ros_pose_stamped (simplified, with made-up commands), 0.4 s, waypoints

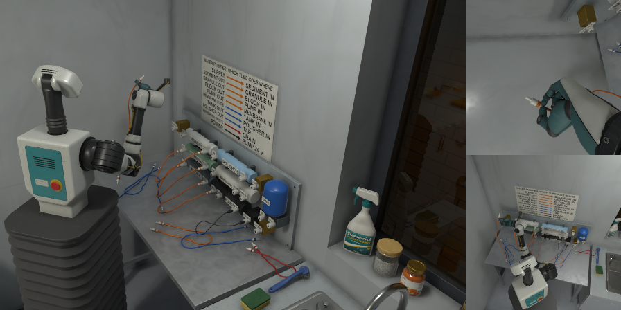R 618 -6 1381, 33 86 39, 77 0 -64, 0, tips 17 37 107, 19 53 109, 7 45 63, -10 44 56, -22 42 51. Base. Camera -1184 -907 1970, 88 20 -44, 24 -97 5
pose: {position: {x: 0.6182, y: -0.0061, z: 1.3809}, orientation: {x: -0.540, y: -0.120, z: -0.459, w: 0.696}}
gripper: {position: 0.0000}
thumb: {thumb_x: 0.0170, thumb_y: 0.0369, thumb_z: 0.1067}
index: {index_x: 0.0192, index_y: 0.0534, index_z: 0.1086}
middle: {middle_x: 0.0068, middle_y: 0.0448, middle_z: 0.0626}
ring: {ring_x: -0.0097, ring_y: 0.0435, ring_z: 0.0556}
little: {little_x: -0.0219, little_y: 0.0415, little_z: 0.0507}
base: {forward: 0.0000, left: 0.0000, turn_left: 0.000}

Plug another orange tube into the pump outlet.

pose: {position: {x: 0.6185, y: -0.0060, z: 1.3807}, orientation: {x: -0.540, y: -0.119, z: -0.459, w: 0.696}}
thumb: {thumb_x: 0.0183, thumb_y: 0.0430, thumb_z: 0.1037}
index: {index_x: 0.0203, index_y: 0.0469, index_z: 0.1045}
middle: {middle_x: 0.0067, middle_y: 0.0446, middle_z: 0.0632}
ring: {ring_x: -0.0098, ring_y: 0.0437, ring_z: 0.0554}
little: {little_x: -0.0212, little_y: 0.0407, little_z: 0.0514}
base: {forward: 0.0000, left: -0.0001, turn_left: 0.000}
